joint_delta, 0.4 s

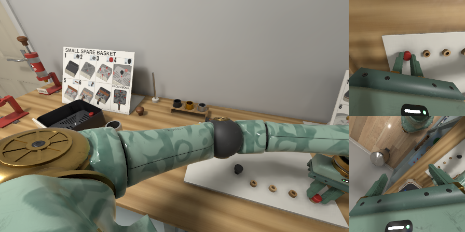R joints 143 50 -86 112 -106 146 -167, 347 -222 349, 0 0 -100, 0 100 0, 110. L joints 83 -4 -65 57 106 -126 118, 566 -26 33, -1 -1 -100, -32 95 0, 19. Torso joints 281. Base. Head 52 37. Camera 144 68 449, 49 62 -61, 78 -62 0

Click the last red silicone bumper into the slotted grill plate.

R500499500500500500501500 L521520498535551465540481
